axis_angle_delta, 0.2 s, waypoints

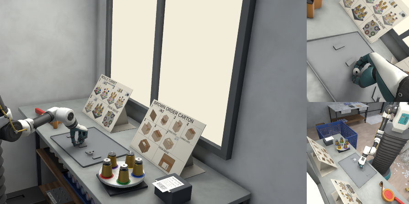R 512 -256 20, 0 0 -100, 100 -9 0, 25, tips 15 26 125, 24 65 126, 6 66 125, -10 40 66, -22 39 60. Base. Camera -827 -1286 827, 87 38 -31, 42 -90 7

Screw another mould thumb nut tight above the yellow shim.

position: 0.0 -0.1 1.9; rotation: 0.99 0.11 0.09 0.2; gripper: 0.8; thumb: 0.1 1.2 -0.3; index: -0.1 -0.3 -0.1; middle: 0.0 -0.5 -0.2; ring: 0.0 0.0 -0.5; little: 0.1 0.1 -0.5
base: 0.0 0.1 0.0
